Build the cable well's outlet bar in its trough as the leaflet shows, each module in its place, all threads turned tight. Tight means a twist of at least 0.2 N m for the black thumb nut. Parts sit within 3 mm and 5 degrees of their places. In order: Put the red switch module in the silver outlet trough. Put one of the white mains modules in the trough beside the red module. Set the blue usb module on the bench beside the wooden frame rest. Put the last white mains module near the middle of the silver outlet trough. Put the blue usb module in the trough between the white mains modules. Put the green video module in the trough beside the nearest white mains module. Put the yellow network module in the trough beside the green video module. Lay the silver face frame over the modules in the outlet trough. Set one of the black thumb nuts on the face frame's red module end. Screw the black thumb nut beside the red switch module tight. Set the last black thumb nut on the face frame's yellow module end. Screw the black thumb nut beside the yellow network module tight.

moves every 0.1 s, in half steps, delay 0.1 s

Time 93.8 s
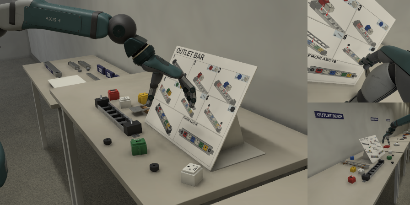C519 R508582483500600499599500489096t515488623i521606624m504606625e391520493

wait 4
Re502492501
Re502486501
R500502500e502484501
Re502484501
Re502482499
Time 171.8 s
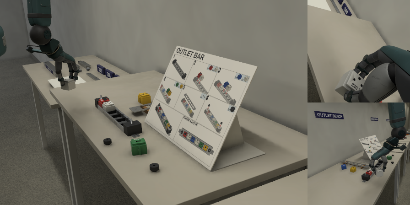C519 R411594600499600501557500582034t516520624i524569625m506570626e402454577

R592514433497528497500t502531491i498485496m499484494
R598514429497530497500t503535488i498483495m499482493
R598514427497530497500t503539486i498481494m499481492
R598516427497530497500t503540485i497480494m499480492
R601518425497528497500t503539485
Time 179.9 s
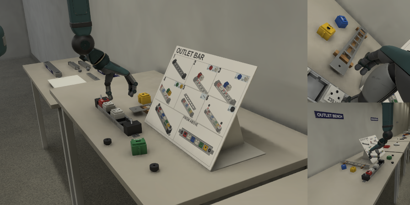C519 R468600568502600503593497536063t515508624i524586625m506586625e431461548

R577504593526520503500
R582504598530524504500
R582504603532524504500
R583504601532524504500
R583506601531524506500
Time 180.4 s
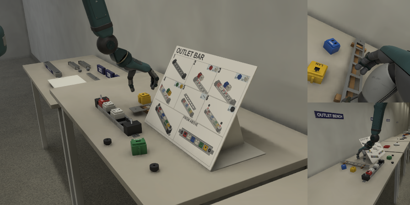C519 R489601594501596528599495515063t515508624i524586625m506586625e432471557

R583510601531524506500
R578514595531524506500
R571518585530522506500
R552522561522516504500
R532524535512510501500
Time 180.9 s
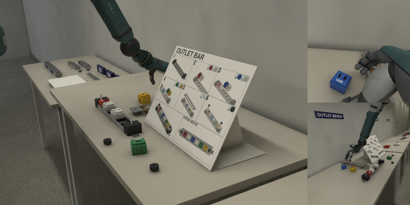C519 R507604618502586550600500496063t515508624i524586625m506586625e434489563

R515518514506504500500
hold
hold
hold
hold
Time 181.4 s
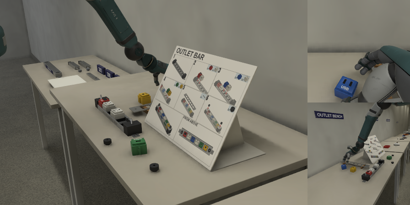C519 R509607620503585553600500494063t515508624i524586625m506586625e434493564

R506512508
R510526517500498500500
R509534519
R509532515
R508530510
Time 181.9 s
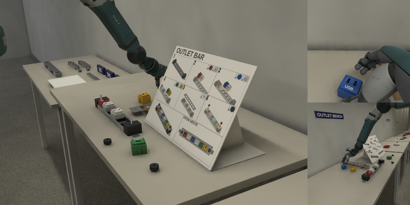C519 R511613623503585553600500495063t515508624i524586625m506586625e434501565

R504528507
R503518503
R502508501
hold
hold
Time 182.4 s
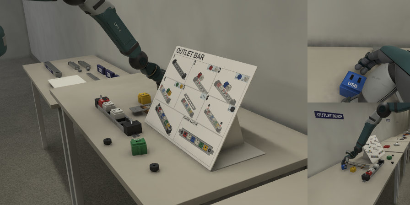C519 R512617624502585553600500495063t515508624i524586625m506586625e434506565

R501496498t500507500i499493500m500494500
R502494499t500513500i499487500m500488500
Ri500487500m500488500
Rt500511500i500488500m500488500
Rt500509500i500495500m500495500
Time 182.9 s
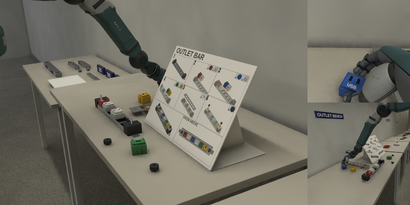C519 R512616624503585553600500495038t515520624i524572625m506573625e434505565

R500498500498498499500t499500500i500495500m500499500
R499500502486488498500t500501499i500499499m500499499
R501500504475478500500t501502499m500498499
R502500507467468500500t501506499i500498500m500497500
R502498507464462497500
